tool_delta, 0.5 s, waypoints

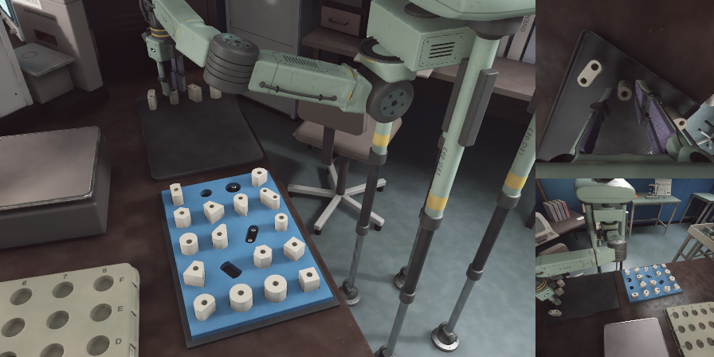R -266 603 1131, 1 100 1, 64 -1 76, 33. Base. Camera 659, 0 64 77, 100 0 0

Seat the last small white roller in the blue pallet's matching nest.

R500500514501500497481 B500500500
